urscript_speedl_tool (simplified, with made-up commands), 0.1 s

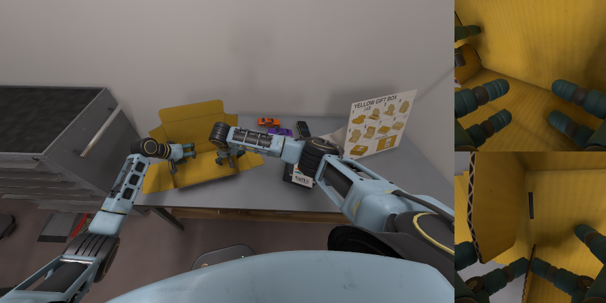R 17 592 413, 19 95 24, -95 24 -22, 65, tips 19 -27 111, 19 55 127, -19 7 117, -19 -8 118. L -167 572 404, 51 77 39, -83 56 -4, 38, tips 19 27 112, 19 -27 112, -19 -27 112, -19 27 112. Base. Head -12 53. Camera 622, 0 80 60, 100 0 0

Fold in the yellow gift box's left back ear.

right: speedl(in_tool([0.000, 0.000, 0.000, 0.00, 0.00, 0.00]), a=5)
right: rq_move(113)
right: set_thumb([0.000, 0.000, 0.000])
right: set_index([0.000, 0.000, 0.000])
right: set_middle([0.000, 0.000, 0.000])
right: set_ring([0.000, 0.000, 0.000])
left: speedl(in_tool([0.044, 0.001, -0.141, 0.08, 0.15, 0.04]), a=5)
left: rq_move(168)
left: set_thumb([0.000, 0.000, 0.000])
left: set_index([0.000, 0.000, 0.000])
left: set_middle([0.000, 0.000, 0.000])
left: set_ring([0.000, 0.000, 0.000])
set_base([0.000, 0.000, 0.00])
set_head([0.00, 0.00])
